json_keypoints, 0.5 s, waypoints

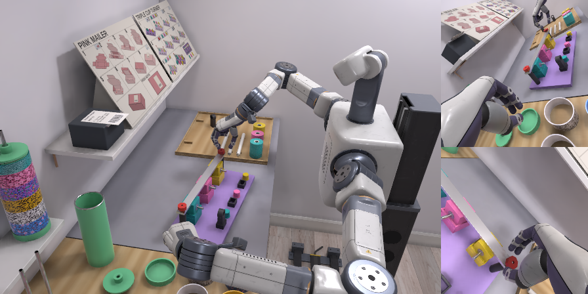R 491 -148 161, 5 -5 -100, 99 17 4, 30, tips 15 24 124, 23 69 126, 7 70 126, -10 40 66, -21 39 60. L 489 424 172, 17 -29 -94, -47 81 -34, 5, tips 15 -37 124, 24 -57 125, 6 -56 126, -10 -40 66, -22 -39 60. Base. Camera 290 1060 861, 15 -85 -50, -98 -18 1
{"right": {"points": [485.3, -141.7, 280.3, 466.4, -151.8, 159.6, 515.7, -143.5, 161.5], "thumb": [15.0, 24.3, 124.5], "index": [23.2, 68.9, 125.7], "middle": [6.7, 69.7, 125.6], "ring": [-9.9, 40.1, 66.2], "little": [-21.4, 38.9, 59.6]}, "left": {"points": [468.7, 459.6, 285.2, 483.7, 434.3, 168.2, 495.2, 414.2, 176.6], "thumb": [14.7, -36.8, 124.2], "index": [23.7, -56.7, 125.4], "middle": [6.4, -56.1, 125.7], "ring": [-9.7, -40.5, 66.2], "little": [-21.6, -39.2, 59.9]}, "base": [0.0, 0.0, 0.000]}

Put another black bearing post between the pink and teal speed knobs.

{"right": {"points": [538.8, -320.4, 264.7, 524.9, -341.0, 144.6, 570.8, -320.8, 146.4], "thumb": [15.2, 24.4, 124.5], "middle": [6.7, 70.0, 125.6], "ring": [-9.9, 40.1, 65.7], "little": [-21.3, 39.0, 60.0]}, "left": {"points": [468.8, 459.4, 285.0, 483.7, 434.2, 168.0, 495.3, 414.2, 176.4], "thumb": [14.6, -36.8, 124.2], "index": [23.7, -56.8, 125.4], "middle": [5.9, -56.3, 125.5], "ring": [-9.7, -40.8, 66.3], "little": [-21.4, -39.3, 60.0]}, "base": [0.0, -0.1, 0.000]}
